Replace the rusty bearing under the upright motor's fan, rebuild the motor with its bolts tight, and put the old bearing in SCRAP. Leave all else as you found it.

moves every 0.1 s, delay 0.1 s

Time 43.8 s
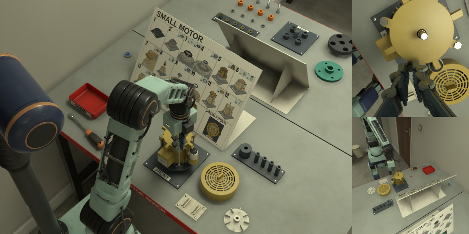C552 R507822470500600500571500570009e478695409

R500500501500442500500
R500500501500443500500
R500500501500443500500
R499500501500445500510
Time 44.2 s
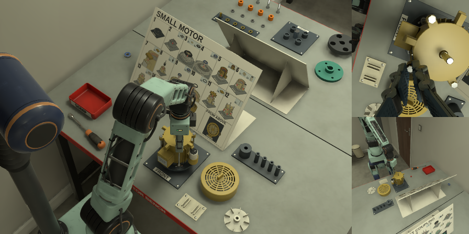C552 R507822471500600500492500600009e482695407

R499500500500466500507
hold
hold
R500500500500500500500
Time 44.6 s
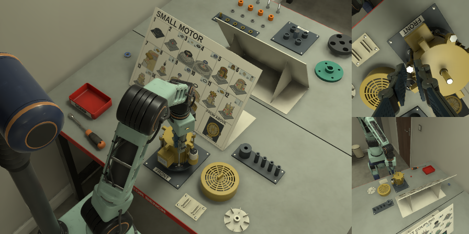C552 R507822471500600500453500588016e484696406

hold
hold
R500500500500525500500
R501500500500549500500
R500500500500557500500
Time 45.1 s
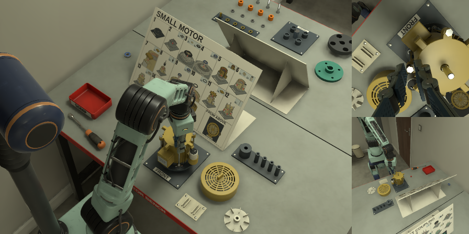C552 R507822471500600500475500597016e483696406

R500500500500559500500
R500500500500558500500
R500500500500558500500
R500500500500558500500
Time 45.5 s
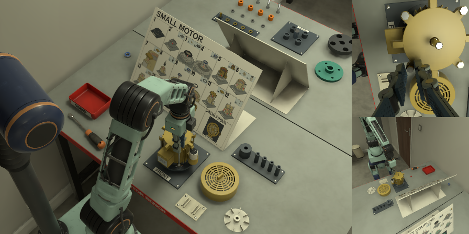C552 R507822471500600500567500574016e479695409

R500500500500558500500
R500500500500558500500
R500500500500558500500
R500500500500559500500
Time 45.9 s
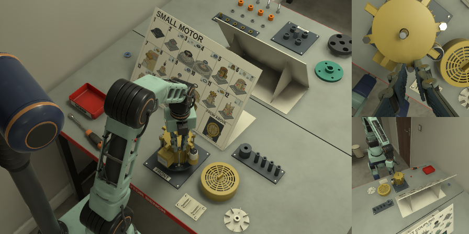C552 R507822471500600500600500508016e477695410

R500500500500559500500
R500500500500558500500
R500500500500558500500
R500500500500559500500
